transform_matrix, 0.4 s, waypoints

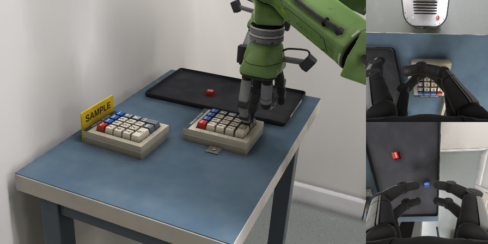R 439 -215 64, 15 0 -99, -1 -100 0, 24, tips 18 -20 131, 18 20 131, -18 20 130, -18 -20 131. L 353 26 52, 0 -1 -100, 1 100 -1, 44, tips 18 -29 105, 18 -90 138, -18 -6 146, -18 7 146. Base. Camera 126 841 452, 38 -81 -44, -90 -44 2
right matrix: 0.989 -0.007 0.151 0.439 -0.007 -1.000 0.001 -0.215 0.151 -0.002 -0.989 0.064; gripper: 0.024; thumb: 0.018 -0.020 0.131; index: 0.018 0.020 0.131; middle: -0.018 0.020 0.130; ring: -0.018 -0.020 0.131
left matrix: -1.000 0.008 0.002 0.353 0.008 1.000 -0.006 0.026 -0.002 -0.006 -1.000 0.052; gripper: 0.044; thumb: 0.018 -0.029 0.105; index: 0.018 -0.090 0.138; middle: -0.018 -0.006 0.146; ring: -0.018 0.007 0.146
base: 0.000 0.000 0.000

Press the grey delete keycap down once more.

right matrix: 0.989 -0.007 0.146 0.443 -0.007 -1.000 0.002 -0.215 0.146 -0.003 -0.989 0.062; ring: -0.018 -0.021 0.131
left matrix: -0.999 0.009 -0.031 0.359 0.009 1.000 0.001 0.019 0.031 0.000 -1.000 0.063; thumb: 0.018 -0.029 0.103; middle: -0.018 -0.004 0.147; ring: -0.018 0.004 0.147
